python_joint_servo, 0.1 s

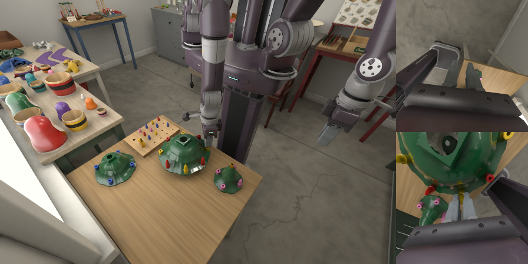R joints -49 57 12 108 0 3 -87, 286 76 877, 0 0 -100, -69 -73 0, 12. L joints 64 11 23 130 0 16 -148, 171 417 1051, 0 -1 -100, 99 11 0, 22. Torso joints 834. Base. Camera 695 363 1429, -55 -46 -70, -65 76 1
right.servo_j([-0.862, 0.997, 0.203, 1.877, 0.004, 0.060, -1.525])
right.gripper.move(0.012)
left.servo_j([1.119, 0.183, 0.410, 2.271, 0.007, 0.287, -2.589])
left.gripper.move(0.022)
torso.move(0.834)
base.move(0.000, 0.000, 0.000)

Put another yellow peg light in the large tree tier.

right.servo_j([-0.862, 1.013, 0.207, 1.864, 0.005, 0.053, -1.525])
right.gripper.move(0.009)
